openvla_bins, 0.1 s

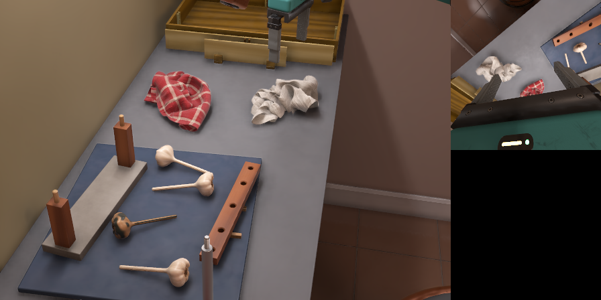R 129 -215 1250, 0 81 58, -53 49 -69, 110. Camera 822, 0 -81 -59

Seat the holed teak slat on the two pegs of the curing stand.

122 141 124 124 113 119 162
